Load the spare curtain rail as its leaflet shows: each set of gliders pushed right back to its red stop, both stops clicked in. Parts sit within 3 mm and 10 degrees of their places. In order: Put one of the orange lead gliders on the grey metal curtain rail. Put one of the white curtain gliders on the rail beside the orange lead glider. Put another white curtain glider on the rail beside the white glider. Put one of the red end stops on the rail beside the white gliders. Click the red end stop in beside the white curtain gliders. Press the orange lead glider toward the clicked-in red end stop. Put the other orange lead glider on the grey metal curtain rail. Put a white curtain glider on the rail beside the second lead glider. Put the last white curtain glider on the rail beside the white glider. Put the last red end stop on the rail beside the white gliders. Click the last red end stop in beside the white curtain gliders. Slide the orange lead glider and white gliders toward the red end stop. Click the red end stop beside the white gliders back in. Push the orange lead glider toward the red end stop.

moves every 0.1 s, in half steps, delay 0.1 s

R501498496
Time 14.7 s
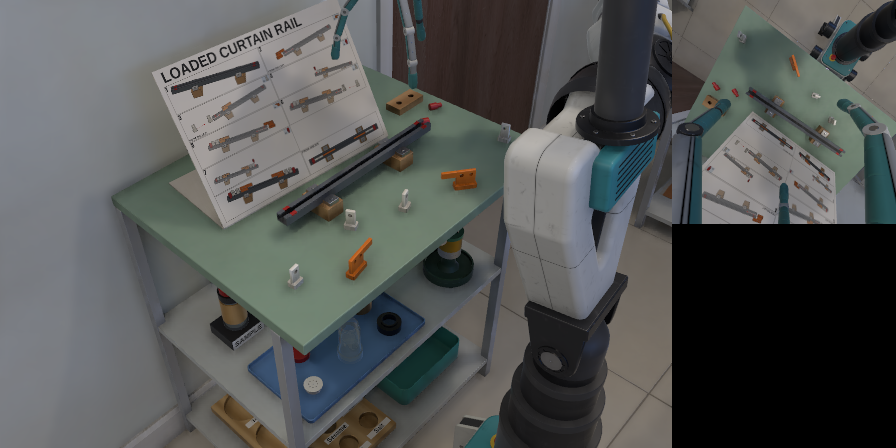C541 R518655533500600500435500424175t500404700i583548700m417548700e603596554

R498504486500492500500t500506500i495497500m505497500
R494514471500482500500t500512500i490494500m510494500
R487530447500466500500t500512500i490494500m510494500
R481542424500450500500t500511500i491495500m509495500
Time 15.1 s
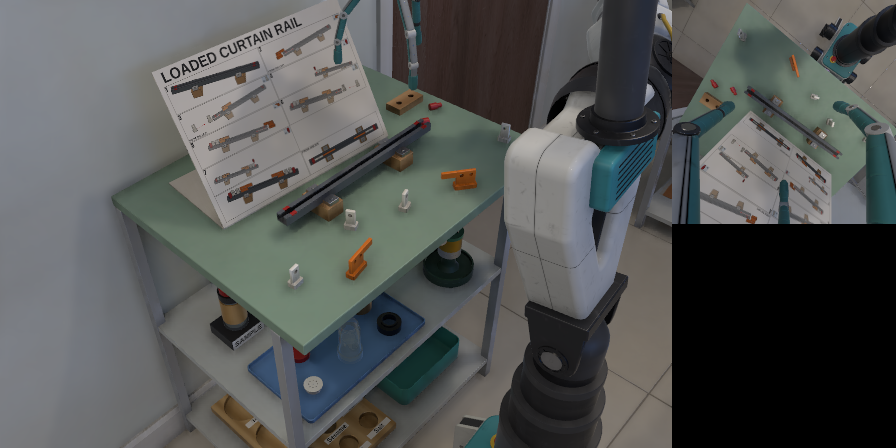C541 R517657530500600500442500419157t500415700i574542700m426542700e601597554

R477556405500436500500t500511500i490495500m510495500
R473564389500426500500t500511500i490495500m510495500
R471570381500420500500t500511500i491495500m509495500e427512500
R472572377500418500500t500511500i491494500m509494500
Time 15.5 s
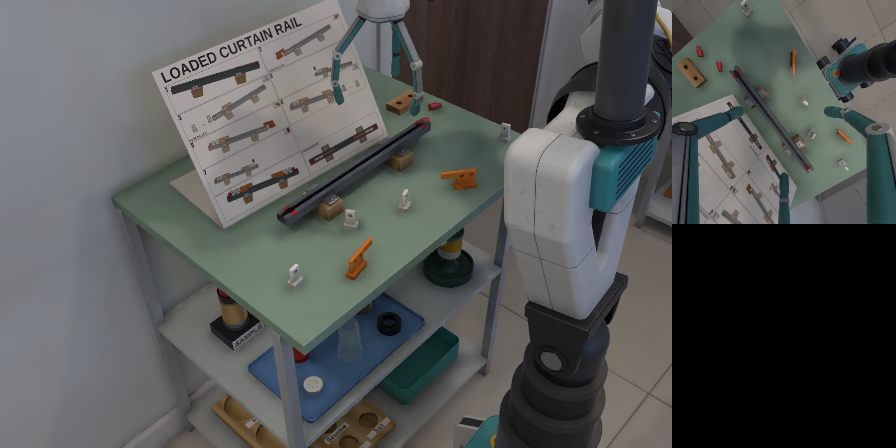C541 R513667514501600500476500403131t500429700i562536700m438536700e591598554

R471574375500416500500t500511500i491494500m509494500
R471574375498416501500t500511500i490494500m510494500
R471574375498416501500t500511500i490495500m510494500
R471574375498418501500t500511500i490494500m510494500
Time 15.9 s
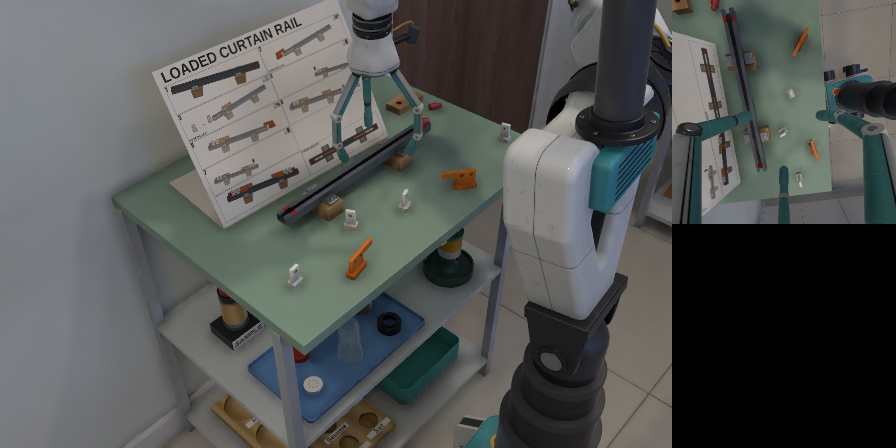C541 R508679495501600501523500403102t500443700i550529700m450529700e574601552

R472574377499418502500t500511500i490494500m510494500e391526468
R472574377499418502500t500512500i490494500m510494500e387530459
R472568385499422502500t500512500i490494500m510494500
R477562394498428501500t500512500i490494500m511494500
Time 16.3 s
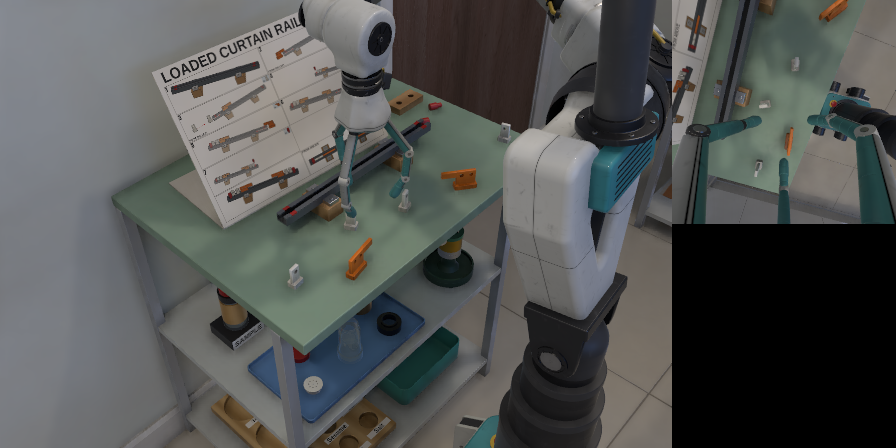C541 R503692475500600500564500423073t500459700i538522700m462521700e554605545

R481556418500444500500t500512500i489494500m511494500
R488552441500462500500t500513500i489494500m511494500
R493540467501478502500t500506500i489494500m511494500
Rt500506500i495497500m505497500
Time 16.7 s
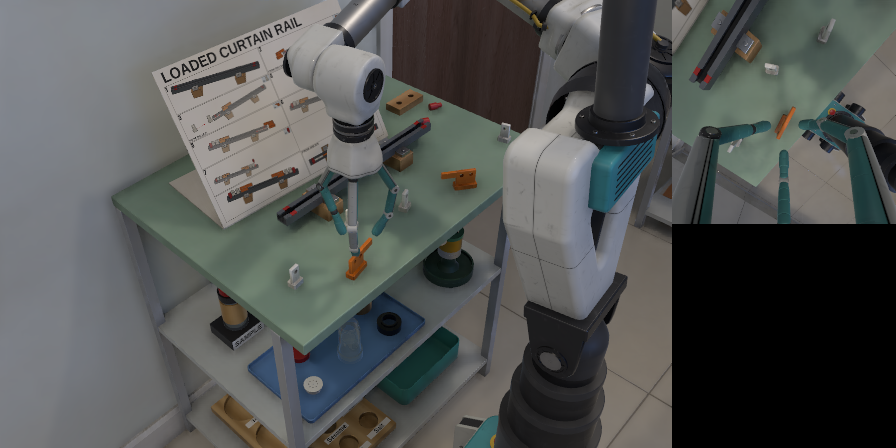C541 R500701464501600501582500443043t500474700i524514700m476514700e542610539

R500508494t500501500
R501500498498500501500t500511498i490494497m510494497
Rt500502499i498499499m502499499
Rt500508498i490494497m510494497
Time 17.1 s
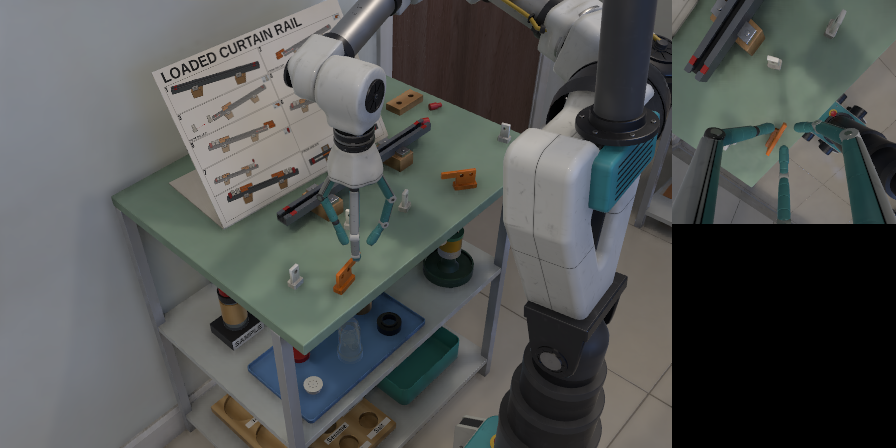C541 R500702464500600500583500444025t500481699i516509698m484509698e542611540

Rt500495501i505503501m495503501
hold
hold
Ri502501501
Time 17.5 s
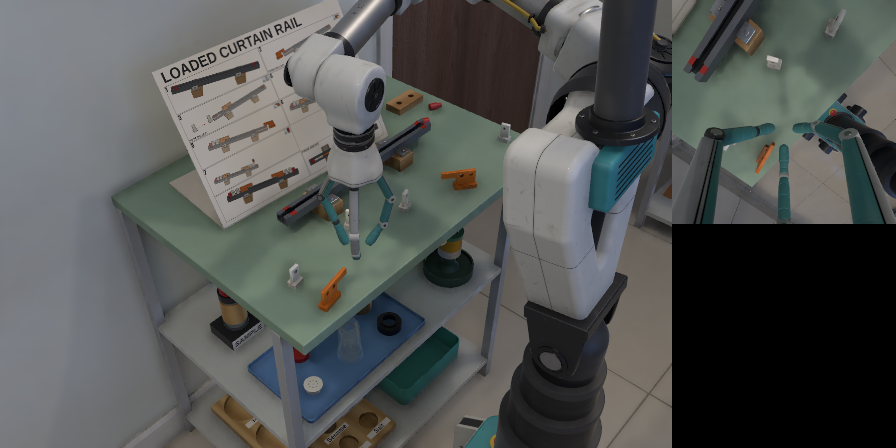C541 R500702464500600500583500444035t500476699i521512699m480512699e543611540

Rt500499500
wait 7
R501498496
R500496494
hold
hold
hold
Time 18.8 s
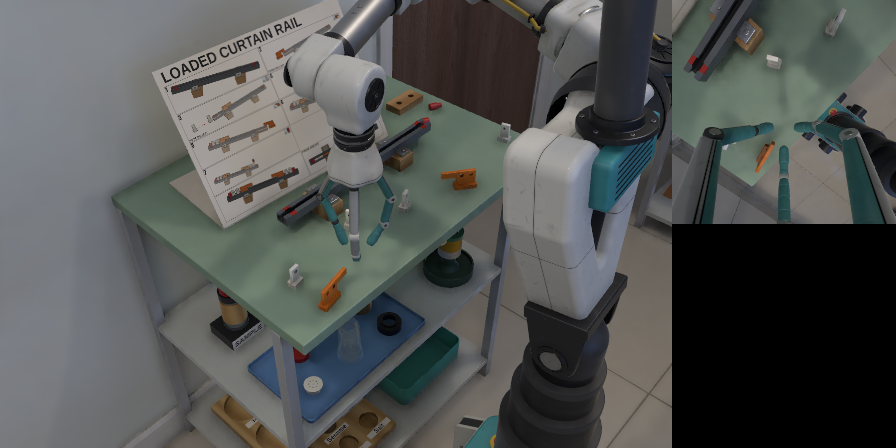C541 R500701463500600500583500444036t500475699i521512700m479512699e542611539

R499478498t500501500i499500500
R495460491t500503499i496497499m503498499
R480458466t500508498i490494497m509495498
R461476436502498499500t500500501i501500500m500500501
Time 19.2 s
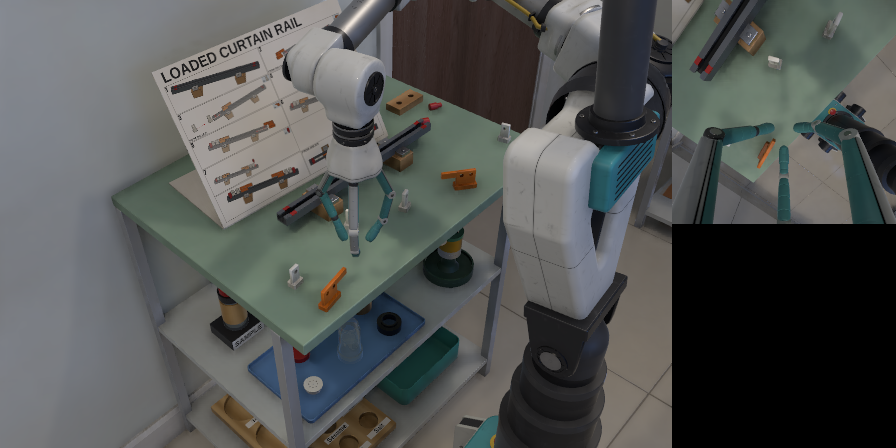C541 R499697462500600500583500444028t500479698i517509698m482510698e542609539

R447498415t500498501i503502501
R441516408
R452528426
R469534450
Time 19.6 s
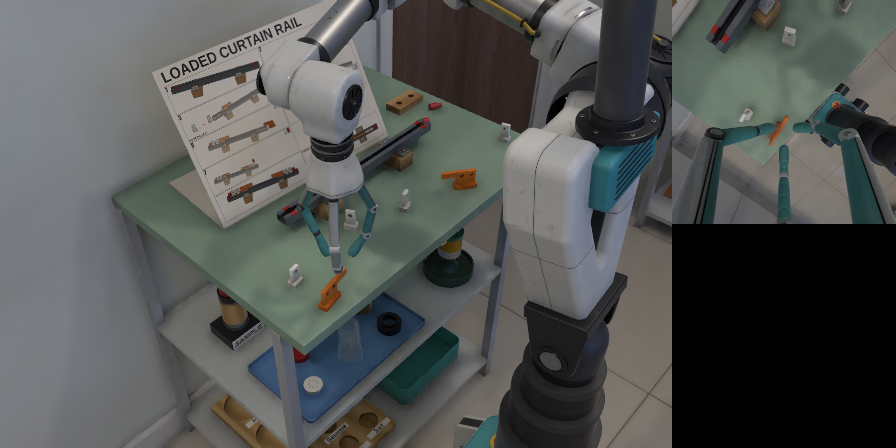C541 R491698449501600501583500444033t500477700i520511699m480512700e529610527

R485526475
hold
hold
hold
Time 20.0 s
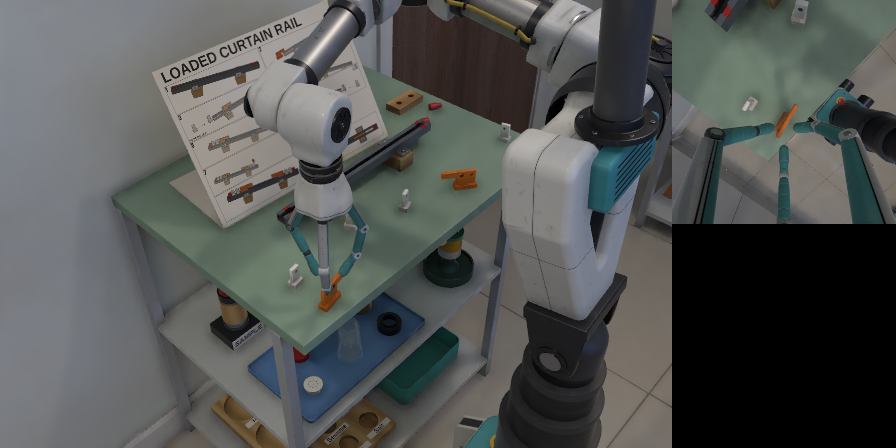C541 R489702446500600500583500444033t500477699i520511699m480512700e526611524

hold
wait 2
R501516498500498500500t500505500i496498500m505497500e501502504
R502534499e496516501
R502548499t500505500i496498500m505497500e494522500
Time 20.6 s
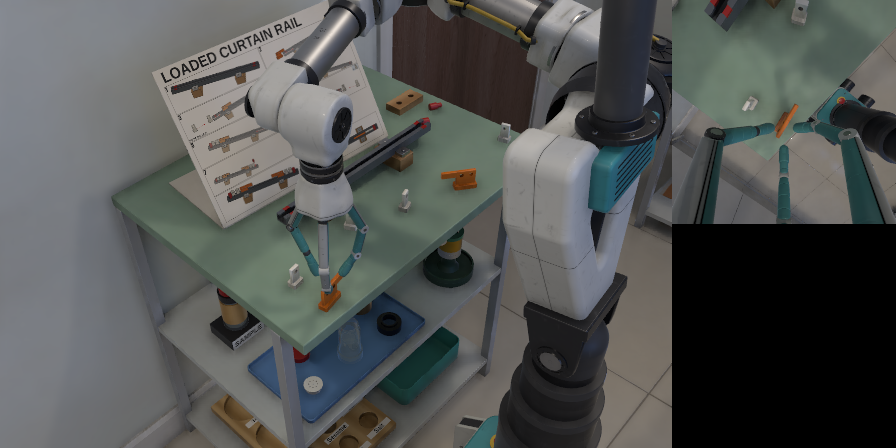C541 R489703446500600500583500445029t500480700i518510699m482510700e526612524

R500548500t500505500i496498500m505497500
R499532498t500505500i496498500m505497500
Rt500505500i496498500m505497500
Rt500505500i496498500m505497500
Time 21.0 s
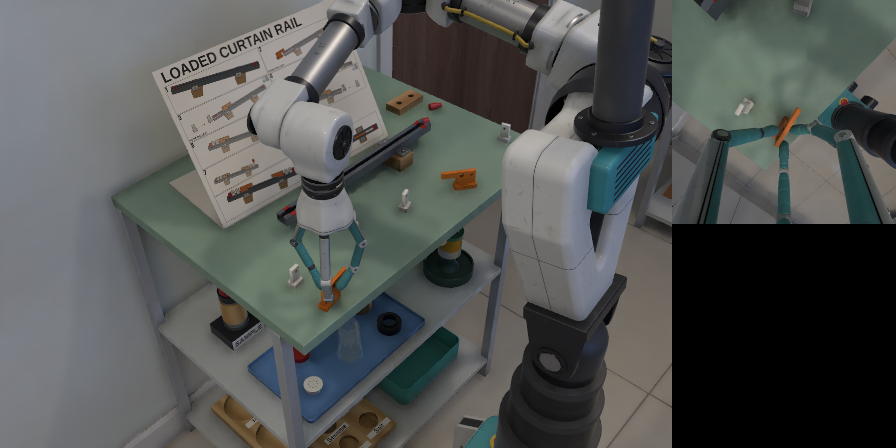C541 R489710447500600500584500445016t500486699i513508699m488507700e525615524

Rt500505500i496498500m505497500
Rt500501500i496497500m501499500
Rt500499500i496497500
Ri496497500
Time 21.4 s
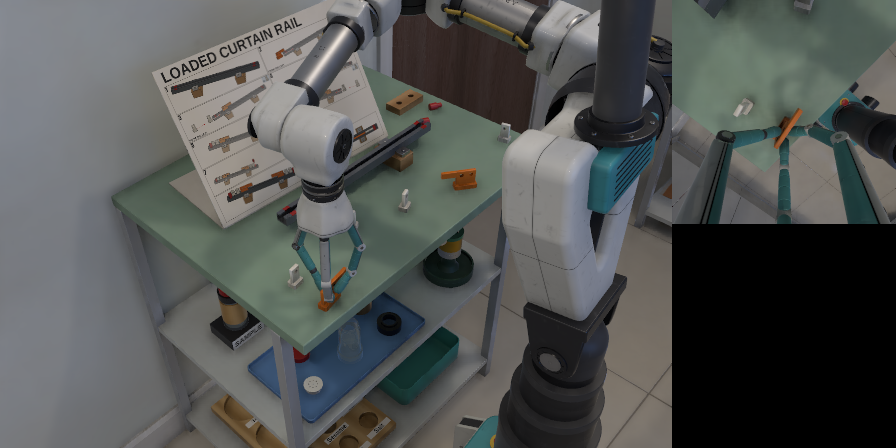C541 R489710447500600500584500445010t500488700i509506700m491506700e525615524

Ri495496499
Ri495496499
Rt500504499i497497499m504498499
Rt500509497i491494496m511494496
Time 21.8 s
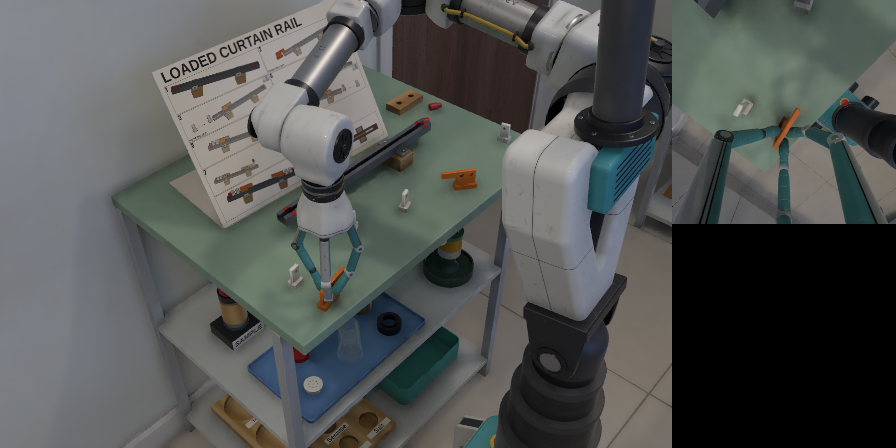C541 R489710447500600500584500445008t500487700i506504700m491505700e525615524

Rt500514495i486491493m516491493
Rt500515494i483489491m516490492
Rt500515495
R498486501m514490493
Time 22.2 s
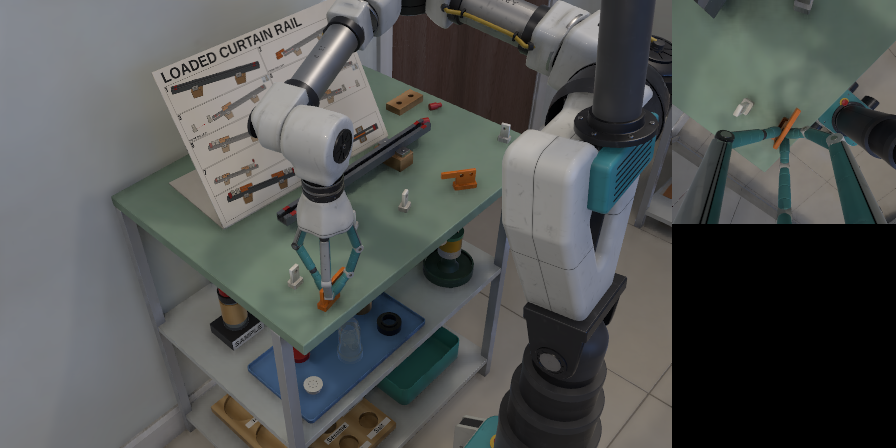C541 R489710447500600500584500445003t500489699i504504699m495504699e525615524

R493466506501502502500i484488492
R481442520501504502500
R464424541501508502500
R445420563502512501500
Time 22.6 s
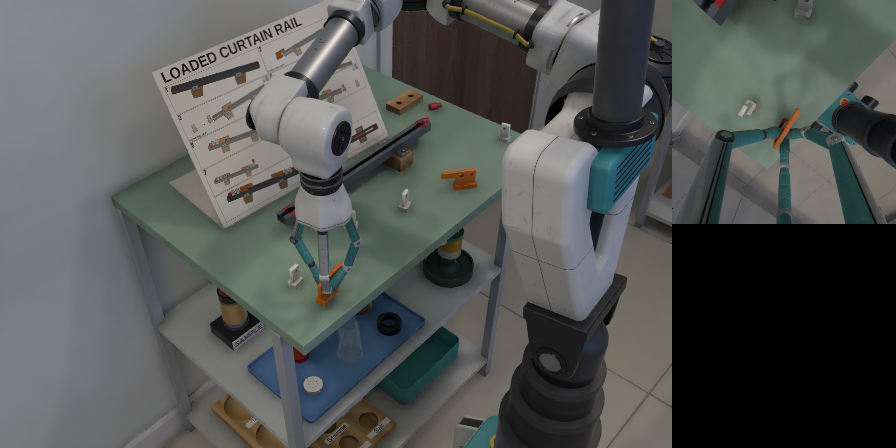C541 R487705449499600500583501444003t500489699i504504699m495504699e527612526

R430430582503514503500
R419452595503516503500
R411478604503518503500
R413504603503518503500
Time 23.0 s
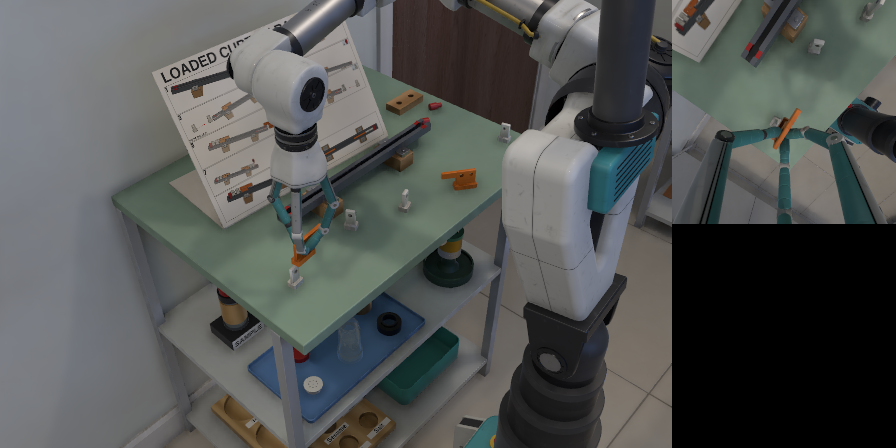C541 R476694462498600501578502438002t500489699i504504699m495504699e532609530

R419526595504518505500
R440536581504514505500
R466538565503510503500i485487492
R490530544
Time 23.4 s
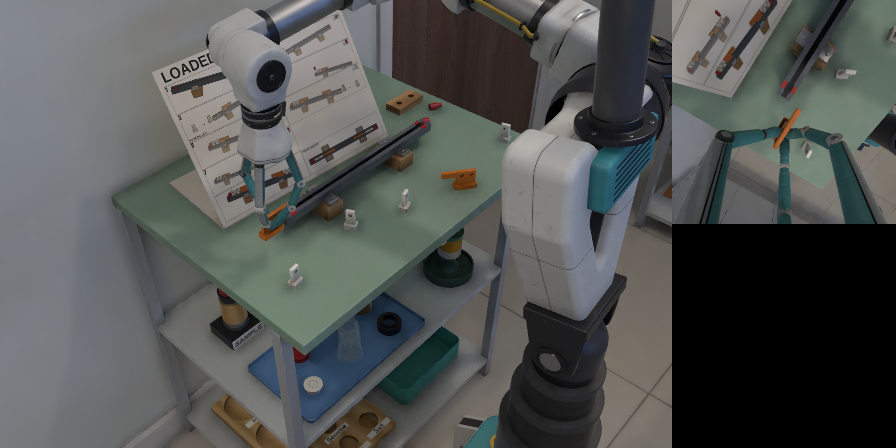C541 R463698478497600503572504431002t500489699i504504699m495504699e533613533

R500518523
R502506508502502501500m513490494
hold
hold
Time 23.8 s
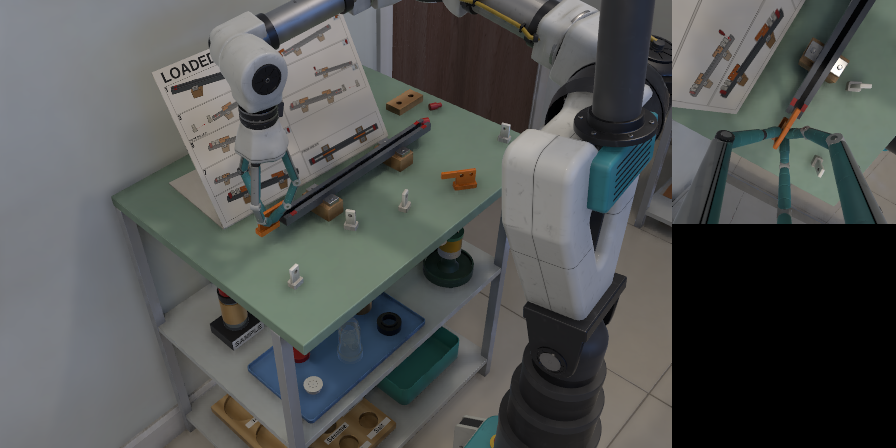C541 R463702482496600503571505430002t500489699i504504699m495504699e534614534

hold
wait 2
R506500500501496502500
R512500505
R518500512502496501500
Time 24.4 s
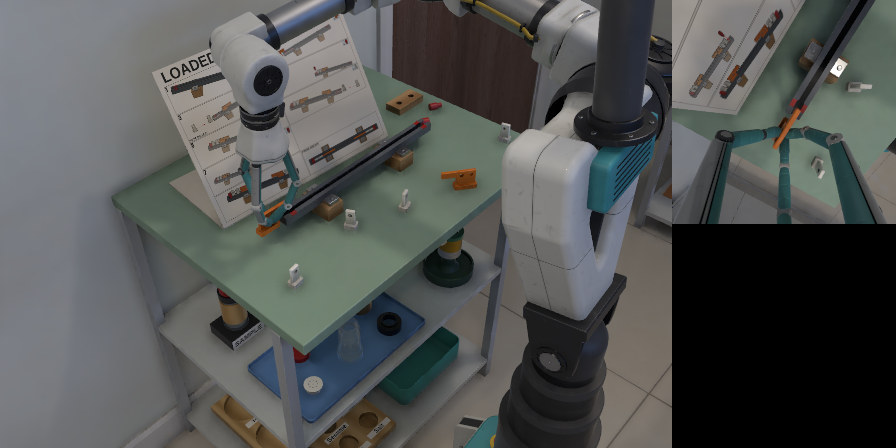C541 R463702483496600504571506430002t500489699i504504699m495504699e535614535

R523500516
R532500526
R542500540e545496535
R554498553e560496545
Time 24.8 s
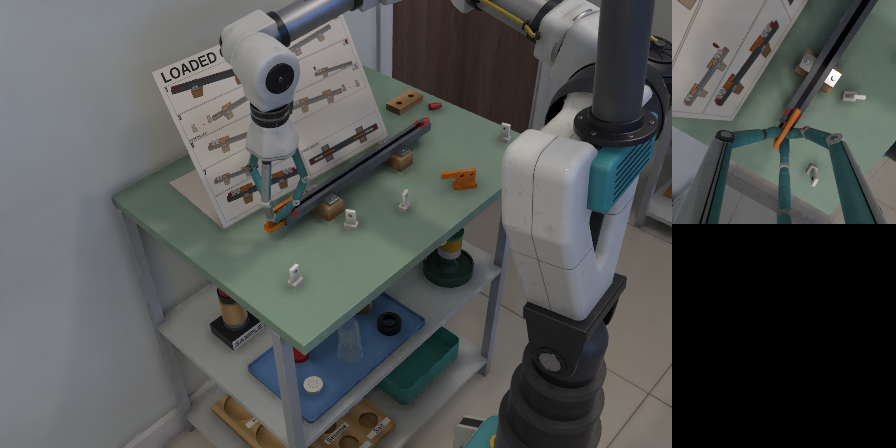C541 R468702487495600505572507431002t500489699i504504699m495504699e540614538

R563498561t501515494i486486492m512489494e572496550
R568498564e579502553
R568498566e582502550
R569498568e586502547
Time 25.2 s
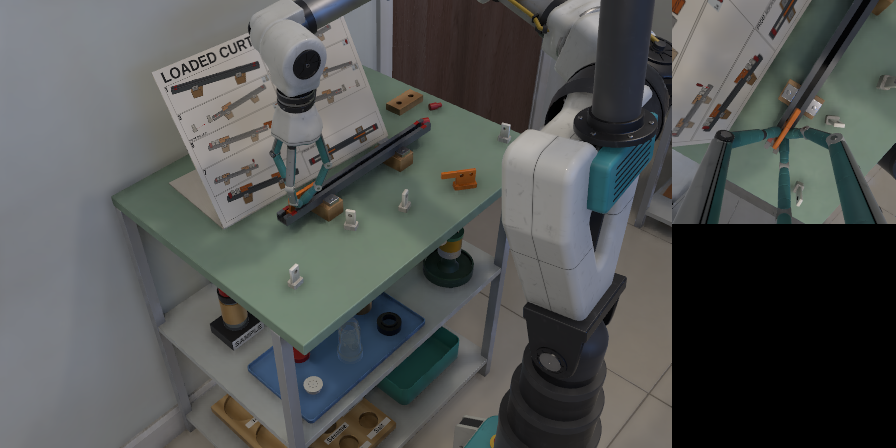C541 R478702498495600505572507431002t500489699i504503699m495503699e552613547

R568498566e587500542
R562498559
R551498550
R533498530
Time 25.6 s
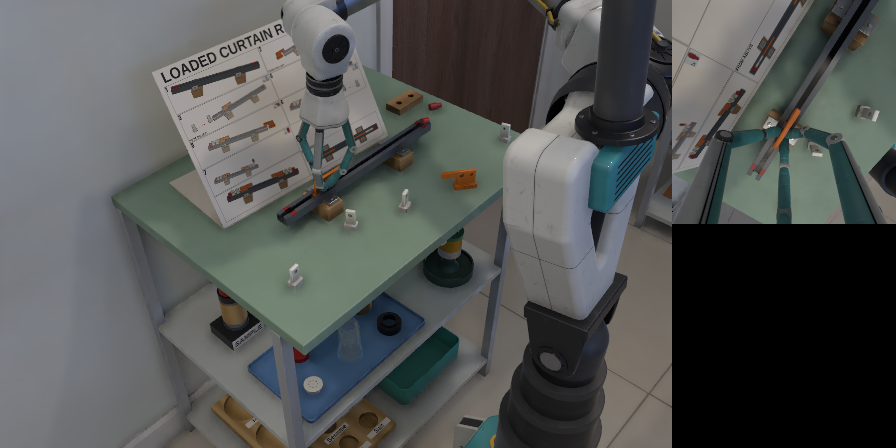C541 R489702508495600505572507431002t500489699i504503699m495503699e565613553

hold
hold
Rt501515495m511490495
hold
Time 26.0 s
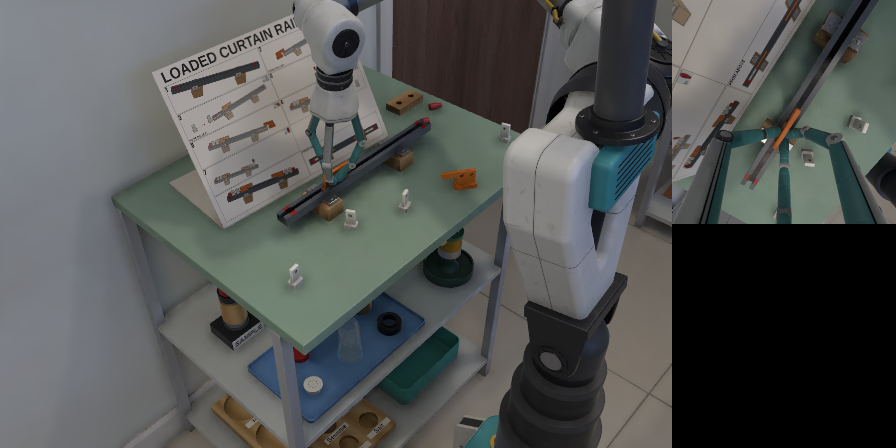C541 R491702510495600505572507431002t500489699i504503699m495503699e568613554

R501498498
Rt500508497i493493496m506495497
Rt500500499i500500501m501500500
R499496498t500499500i501500500m499500500
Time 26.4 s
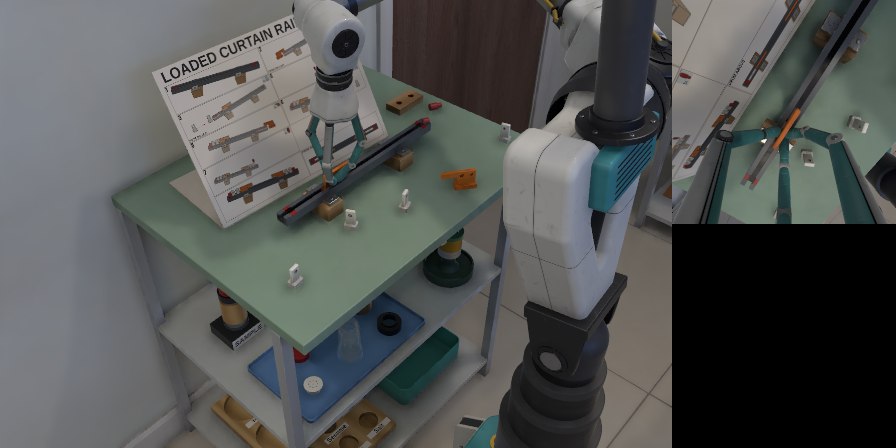C541 R491702510495600505572507431004t500488699i505504699m495504699e568613554

R499494498t500499500i501501500m498501500
R499480498500498500500t500499500i502501499
R502458493500496500500t500498500i503501500m497501500
R508446475499482498500t500491500i512506500m490505500
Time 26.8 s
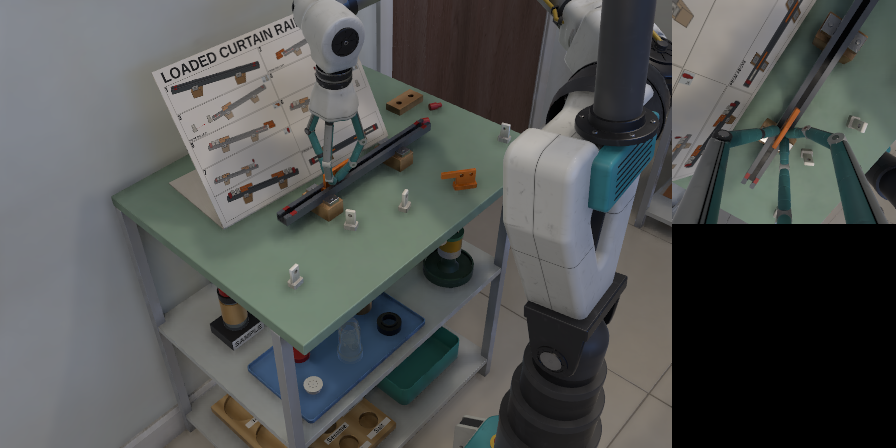C541 R491700510495600504573506432009t500485699i507505699m492505699e568612553

R517452443496458495500t500489500i513507500m488507500
R525474418496438493500t500493500
R528498407495430491500t500499500i505502500
R525520418496438493500m498501500
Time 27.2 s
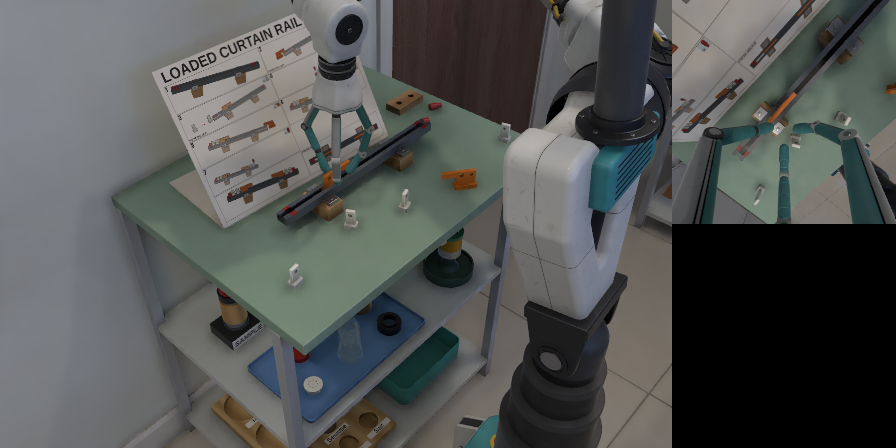C541 R494695500498600502589503454034t500476699i519512699m481511699e565610552

R516538446496458495500e476518494
R508540471e487520499
hold
R502512493
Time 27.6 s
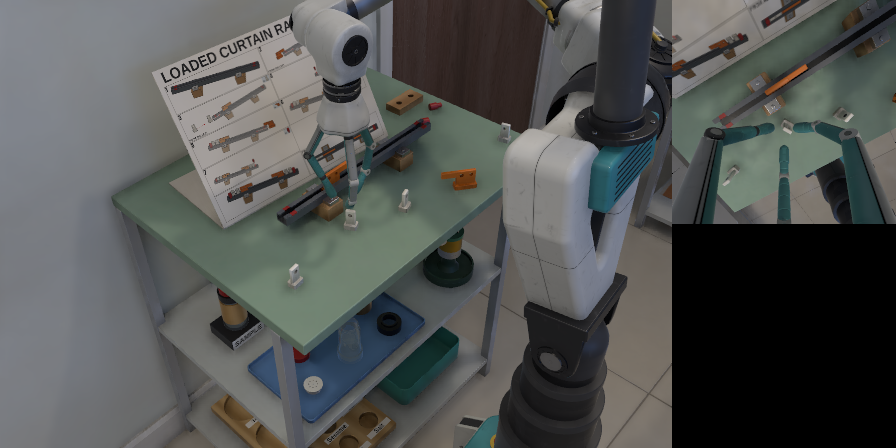C541 R497701493500600500596500471034t500477699i520511699m480512699e562613551

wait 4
R499498498
hold
hold
R500516500t500505500i497498500m503498500
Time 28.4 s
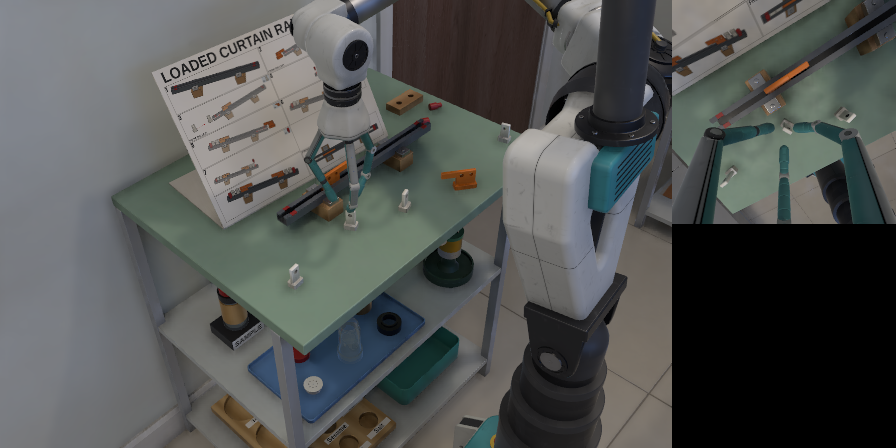C541 R496701493500600500596500471034t500477699i520511699m480512699e561613551

R500534500
R500548500m503498500
R501548498t500503499i497498499m503498499
R501534498t500507498i491495498m509495498
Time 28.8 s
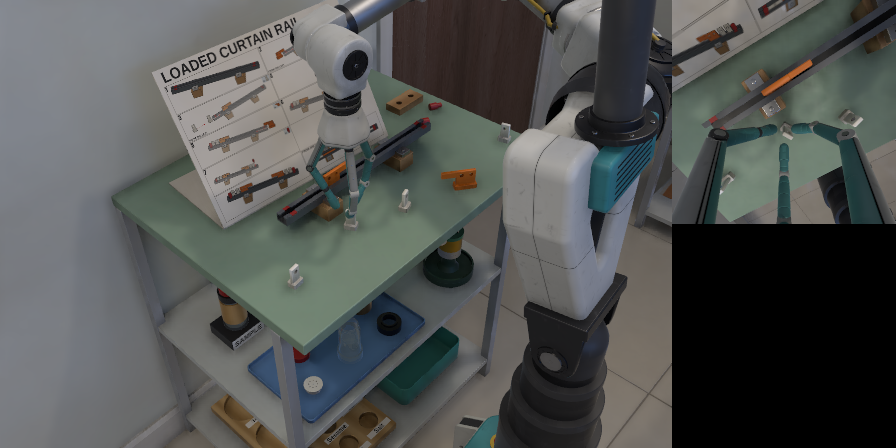C541 R496707493500600500596500471025t500482699i517509699m483510699e561617552

Rt500501500i499500500m501500500
Rt500504499i495497499m505497499
Rt500495502i504503502m496502502
hold
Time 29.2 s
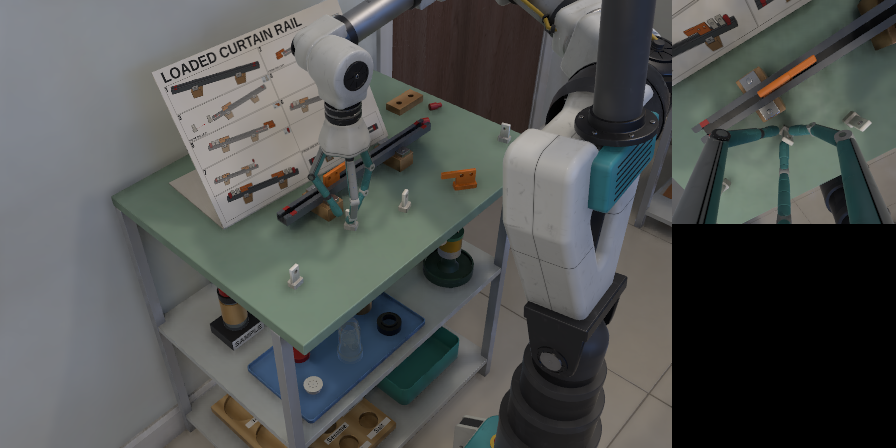C541 R496710493500600500596500471015t500486698i512507698m488507698e560618552

Rt500496501
Ri497498501m504498501
hold
Ri496497500m505497500
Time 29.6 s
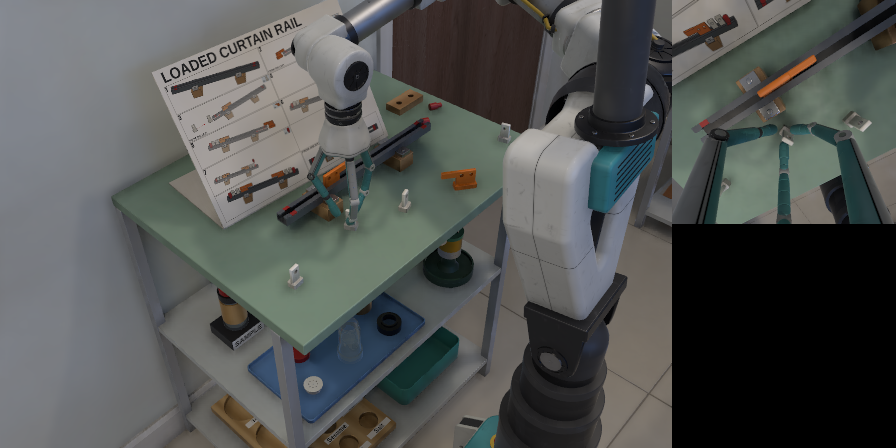C541 R497710493500600500596500471018t500482699i513507700m488507700e560618552

Ri495497499m504497499
hold
hold
Ri497499500m503499500
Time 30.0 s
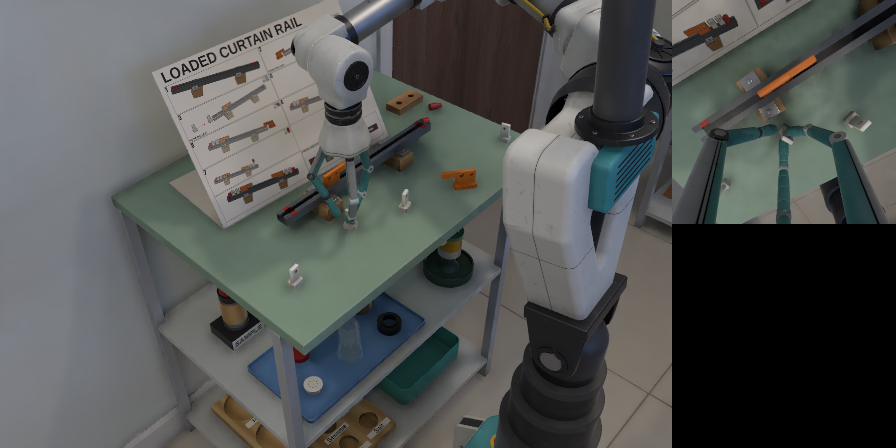C541 R496710493500600500596500471013t500482699i509505700m491505700e560618552

Ri496498500m504499500
Ri495498500m506499499
Ri495498499m507499498
Ri494498498
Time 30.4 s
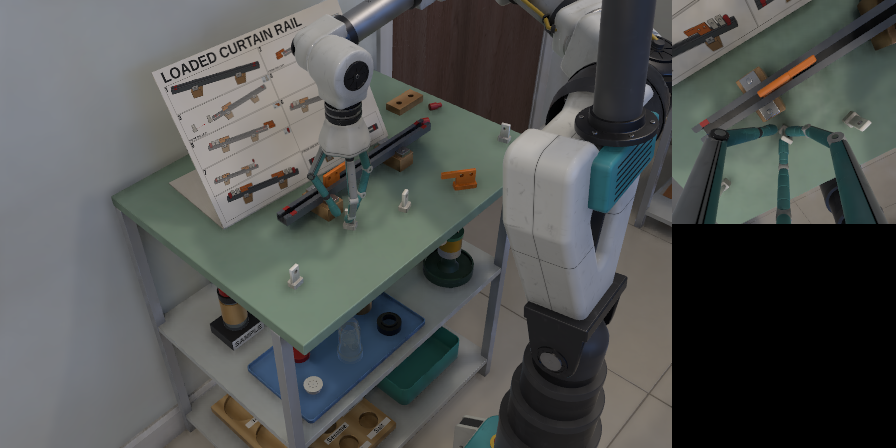C541 R497710493500600500596500471012t500482699i508504701m492504700e560618552

Ri494499497m507500497
hold
hold
R495476495500494500500
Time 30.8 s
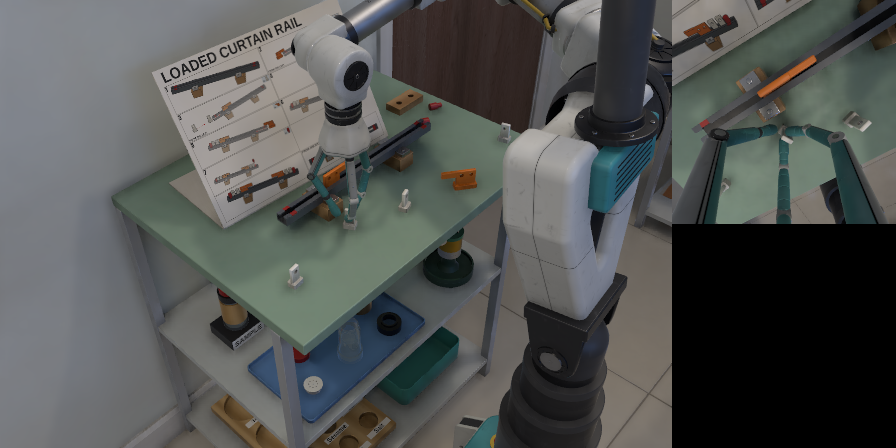C541 R496710493500600500596500471012t500482699i508504700m492504699e560618552

R483452492500484500500
R460426484502464499500
R437420476502446499500
R415426470502426499500
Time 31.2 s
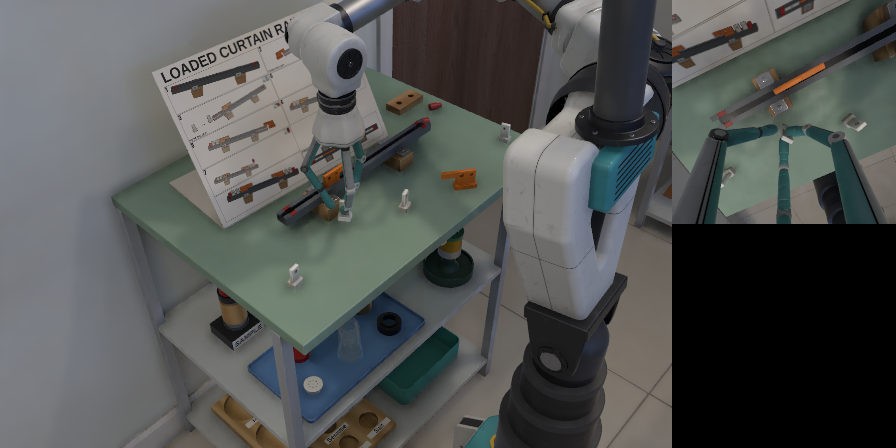C541 R492701492500600500599500486012t500482699i508504700m492504699e557614549

R400444463500412500500e425486455
R392466462500404500500e419498450
R390486462500402500500
R397506465500406500500
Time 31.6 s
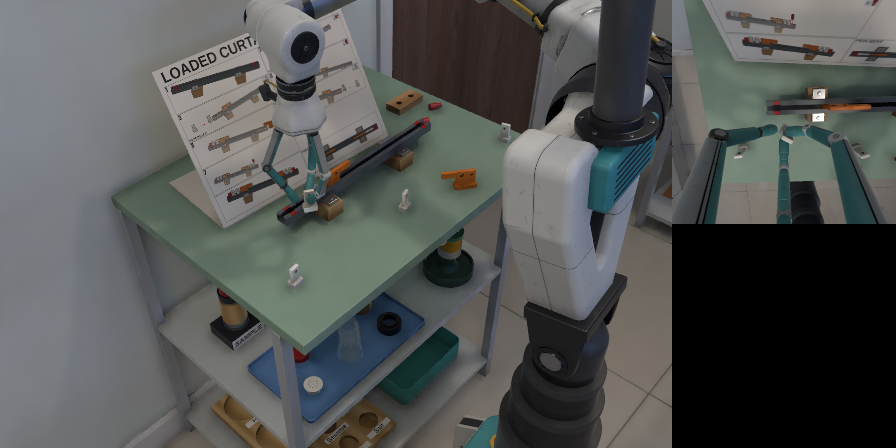C541 R475694486500600500593500536012t500482699i508504700m492504699e544613541

R412524468501416502500
R444536485501440502500
R475540499501462502500
R496528507501482502500
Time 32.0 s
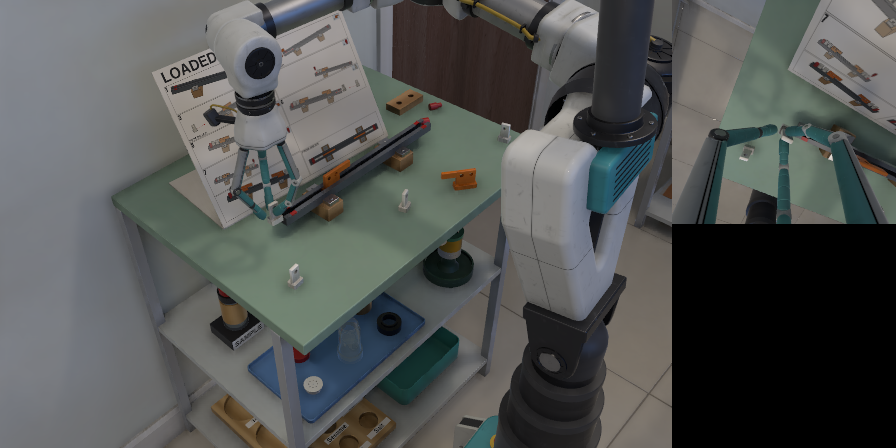C541 R463699483501600500573499568012t500482699i508504700m492504699e535618535

R502516506
hold
hold
hold
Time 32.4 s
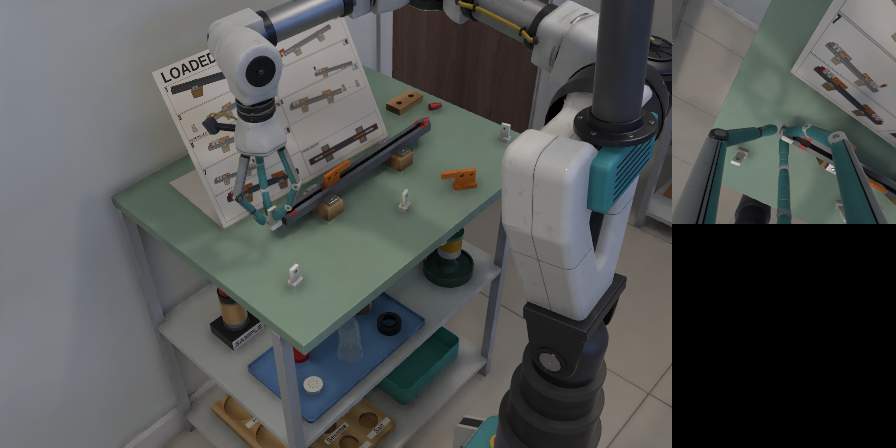C541 R464701484500600500571500571012t500482699i508504700m492504699e535619536

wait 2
R506498500503494503500
R511498503505490505500
R517500510
R519500515
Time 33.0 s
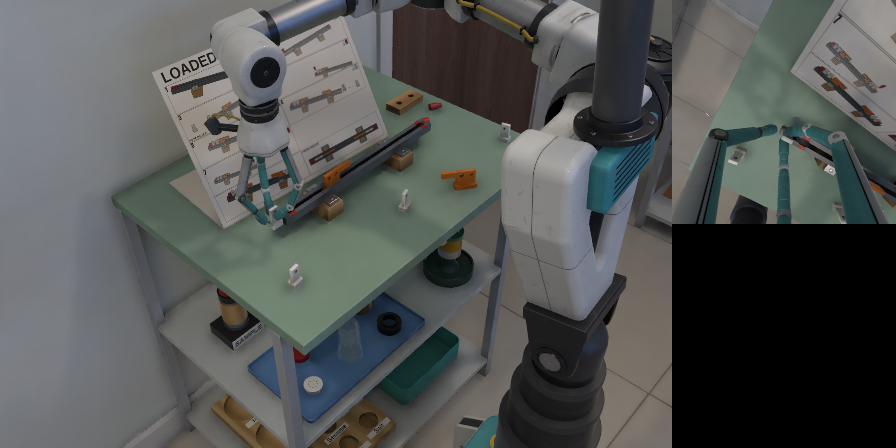C541 R465701485498600502568500574012t500482699i508504700m492504699e537618537

R528500525
R537500535
R548498545
R556498553
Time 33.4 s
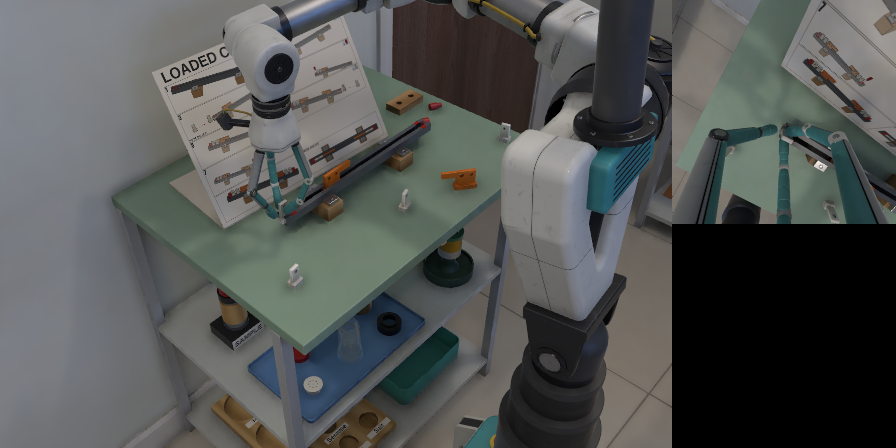C541 R470701490498600502567500574012t500482699i508504700m492504699e543618541

R560498558
R560498558e570494541
R554498551e564494534
R545498541e553496527
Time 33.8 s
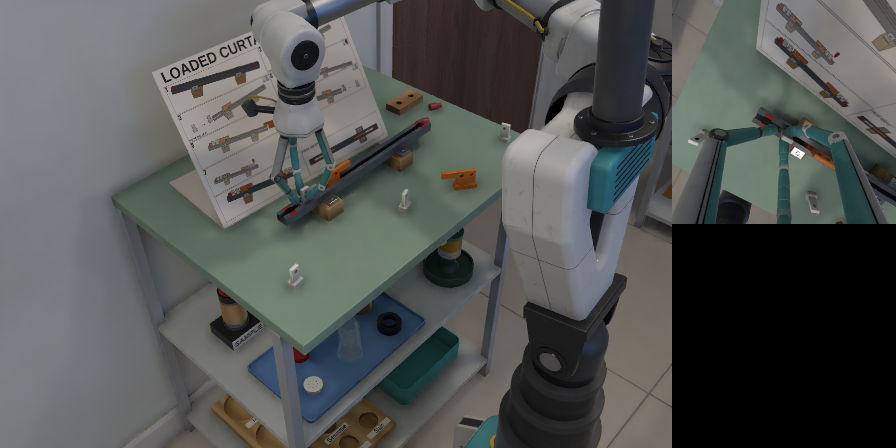C541 R479701500498600502567500574012t500482699i508504700m492504699e554618548

R528496525e534502517
hold
hold
R501498498
